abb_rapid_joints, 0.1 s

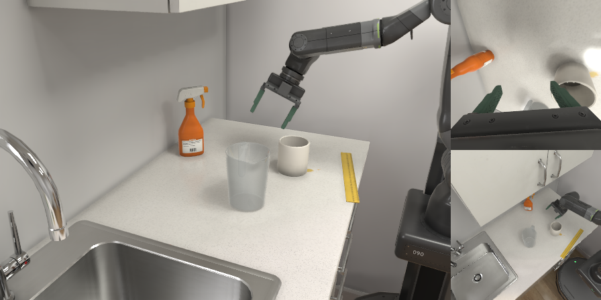R joints 83 23 79 19 56 -107, 124 -544 149, 32 -35 -88, -22 88 -42, 94. Torso joints 406. Camera 1187 -130 558, -80 -43 -42, -47 88 0
MoveAbsJ [83.1,23.2,78.6,19.0,56.3,-107.4], vmax, fine, tool0;
g_MoveTo 93.9;
Set_torso [405.7];

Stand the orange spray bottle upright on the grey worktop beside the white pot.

MoveAbsJ [85.5,24.6,76.2,24.1,57.1,-103.6], vmax, fine, tool0;
